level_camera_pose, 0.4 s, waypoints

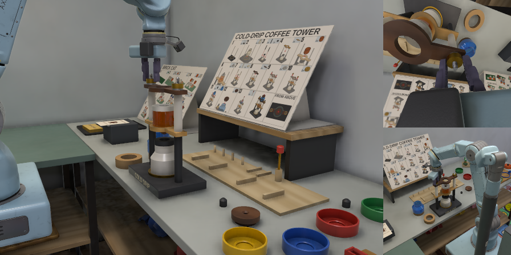R -101 66 957, 0 100 0, -83 0 55, 27. Camera 1146, 0 21 98, 100 0 0
R475517489500600500417500555027

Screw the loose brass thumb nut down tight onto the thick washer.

R474517489500600500437500578019
